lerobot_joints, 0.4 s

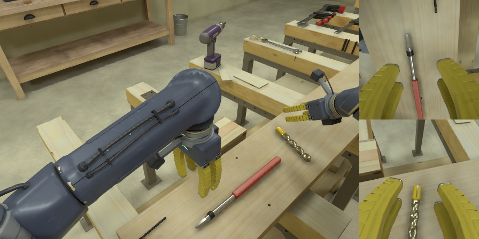R joints 34 61 -62 135 39 -101 -65, 520 -350 169, 74 -19 -65, -24 -97 0, 47. L joints 66 29 -75 120 116 -125 45, 472 84 200, 3 -4 -100, 100 8 3, 50. Camera 173 306 668, 67 -41 -62, -56 -83 -5
{"right_j1.pos": 33.7, "right_j2.pos": 61.2, "right_j3.pos": -61.6, "right_j4.pos": 135.4, "right_j5.pos": 38.6, "right_j6.pos": -101.2, "right_j7.pos": -65.5, "right_grip.pos": 42, "left_j1.pos": 66.1, "left_j2.pos": 29.3, "left_j3.pos": -74.5, "left_j4.pos": 120.3, "left_j5.pos": 115.8, "left_j6.pos": -125.2, "left_j7.pos": 44.7, "left_grip.pos": 45}

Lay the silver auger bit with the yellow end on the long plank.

{"done": true}
